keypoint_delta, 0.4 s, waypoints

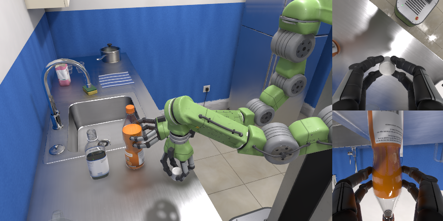R -122 568 715, -97 22 -11, 11 0 -99, 61, tips 18 -39 146, 18 37 146, -18 38 146, -18 -40 146. L 40 608 561, -1 100 0, 78 1 -62, 13, tips 19 13 146, 18 -16 146, -18 -17 146, -18 15 146. Camera 1634, 0 54 84, 100 0 0

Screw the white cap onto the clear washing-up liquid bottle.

R502490496502500486499500515t500521496i500468491m500469492r500532492 L497403508493499512508500488t499491496i500512496m500514495r500487495
